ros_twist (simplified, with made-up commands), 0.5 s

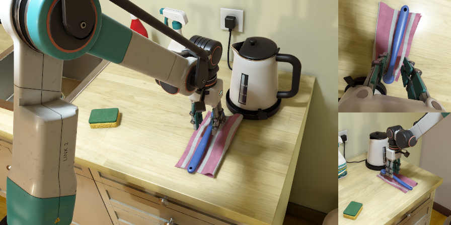R 590 14 975, 0 1 -100, -21 98 1, 46. Camera -9 -417 1722, 53 51 -68, 61 -78 -11

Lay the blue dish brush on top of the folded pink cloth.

twist: {linear: {x: -0.037, y: 0.080, z: 0.142}, angular: {x: -0.01, y: 0.00, z: 0.00}}
gripper: {position: 0.046}
